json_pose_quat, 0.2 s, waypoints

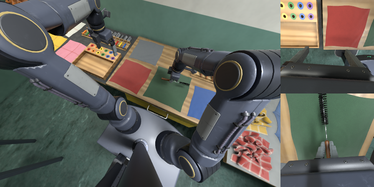R 439 20 891, 0 -1 -100, -97 -23 0, 13. L 325 428 1054, 0 0 -100, 0 -100 0, 110. Base. Head 30 66. Camera 23 31 1464, 35 20 -92, 50 -87 0
{"right": {"position": [0.439, 0.020, 0.891], "rotation": [0.002, 0.785, -0.619, 0.002], "gripper": 0.013}, "left": {"position": [0.325, 0.428, 1.054], "rotation": [0.001, 1.000, 0.000, -0.001], "gripper": 0.110}, "base": [0.000, 0.000, 0.000], "head": [0.519, 1.154]}

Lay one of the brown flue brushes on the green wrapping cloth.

{"right": {"position": [0.419, 0.031, 0.883], "rotation": [0.001, 0.737, -0.676, -0.002], "gripper": 0.010}, "left": {"position": [0.326, 0.428, 1.054], "rotation": [0.000, 1.000, 0.000, -0.001]}}
